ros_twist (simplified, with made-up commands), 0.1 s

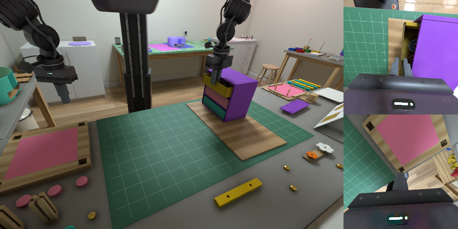R 357 -195 162, 0 0 -100, -10 -100 0, 0. L 194 402 182, -1 1 -100, -37 93 1, 11. Base. Camera 879 157 455, -83 6 -56, 4 100 5

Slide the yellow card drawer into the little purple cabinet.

right_twist: {linear: {x: 0.000, y: 0.000, z: 0.000}, angular: {x: 0.00, y: 0.00, z: 0.00}}
right_gripper: {position: 0.000}
left_twist: {linear: {x: 0.000, y: 0.002, z: 0.099}, angular: {x: 0.00, y: 0.00, z: 0.00}}
left_gripper: {position: 0.011}
cmd_vel: {linear: {x: 0.000, y: 0.000}, angular: {z: 0.00}}
